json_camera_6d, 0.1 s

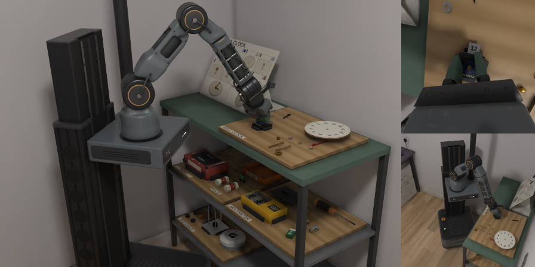R 248 -62 1943, 37 57 73, 80 21 -56, 27. Base. Camera 765, -4 -92 -39
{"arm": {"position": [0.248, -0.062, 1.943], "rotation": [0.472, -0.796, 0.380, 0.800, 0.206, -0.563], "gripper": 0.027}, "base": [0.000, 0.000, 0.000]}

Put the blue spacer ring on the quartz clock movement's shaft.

{"arm": {"position": [0.249, -0.060, 1.944], "rotation": [0.472, -0.796, 0.379, 0.800, 0.206, -0.563], "gripper": 0.000}, "base": [0.000, 0.000, 0.000]}
